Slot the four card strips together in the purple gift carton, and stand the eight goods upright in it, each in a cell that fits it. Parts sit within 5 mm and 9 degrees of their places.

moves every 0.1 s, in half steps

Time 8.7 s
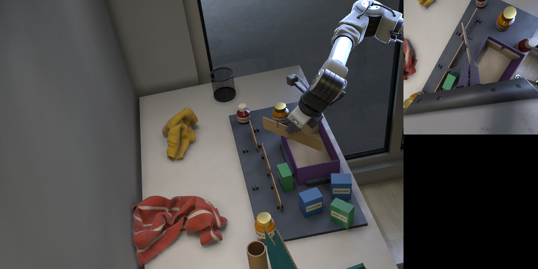C540 R525736516463586536571501571001e591688574

R539504508500562500500e494446462
R539504508500562500500
R537504507500560500500e491482475
R531508506500550500500e495476476
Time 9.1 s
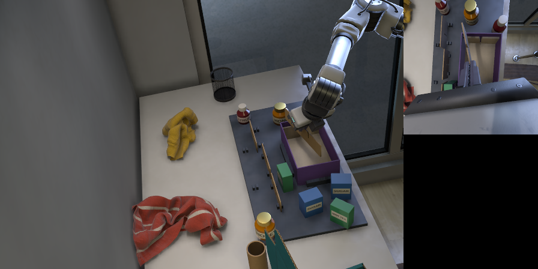C540 R533737517480586548593501537001e589680567

R525508505500540500500e497484485
R514508503498524499500e496498491
R506508501498512499500
hold
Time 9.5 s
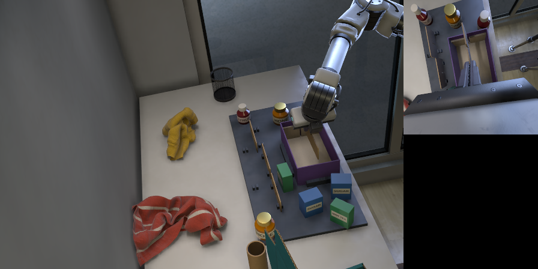C540 R537739518494586551599500512001e588678565

hold
hold
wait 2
R499508502
R497518501
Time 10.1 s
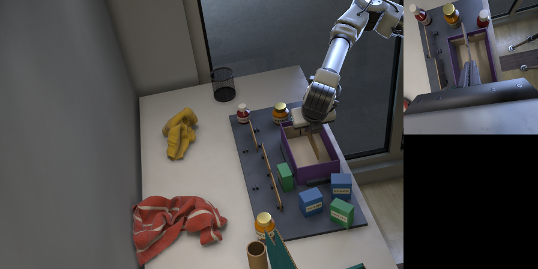C540 R537739518494586551599500511001e588679565

R498526499
R501528498
R500530500500500500500
R499532502
